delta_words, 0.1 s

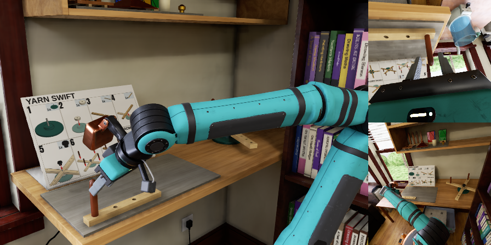R -191 365 712, -58 75 33, -48 1 -88, 42. Camera 481, 0 28 96, 100 -2 0

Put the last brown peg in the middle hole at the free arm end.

R left 4 down 5 away 4 tipnear 1 cw 1
